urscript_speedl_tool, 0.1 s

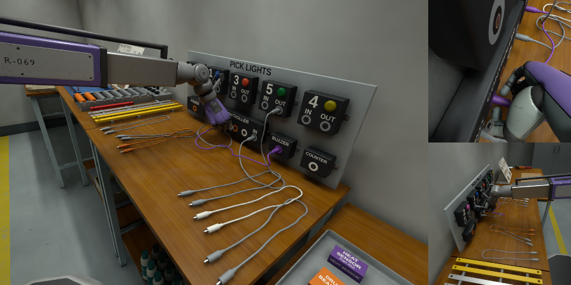R 60 338 802, 17 82 55, 57 38 -73, 7, tips 17 29 105, 18 67 105, 7 34 77, -8 29 71, -18 30 63. Base. Camera 390, 3 46 89, 100 -6 0

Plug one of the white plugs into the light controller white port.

speedl(in_tool([0.000, 0.000, 0.000, 0.00, 0.00, 0.00]), a=5)
rq_move(239)
set_thumb([0.000, 0.000, 0.000])
set_index([0.000, 0.000, 0.000])
set_middle([0.000, 0.000, 0.000])
set_ring([-0.004, 0.000, 0.018])
set_little([0.002, -0.002, 0.009])
set_base([0.000, 0.000, 0.00])
